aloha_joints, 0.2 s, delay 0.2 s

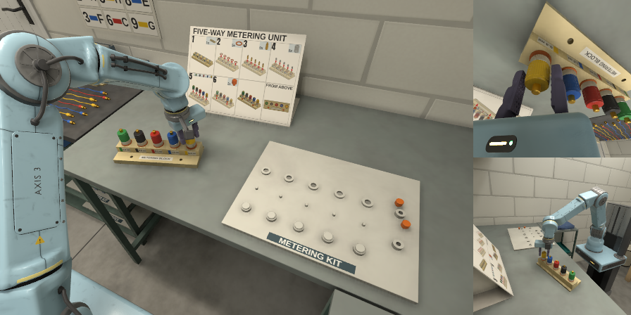R joints -31 39 -30 92 6 63 -87, 597 113 78, 1 0 -100, -89 45 -1, 37. Torso joints 445. Base. Camera 118 -313 599, 63 33 -70, 42 -91 -5
[-0.544, 0.685, -0.521, 1.613, 0.101, 1.105, -1.522, 0.51, 0.445, 0.000, 0.000, 0.000]

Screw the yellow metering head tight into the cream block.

[-0.337, 0.633, -0.240, 1.627, -0.100, 1.048, -2.293, 0.51, 0.445, 0.000, 0.000, 0.000]
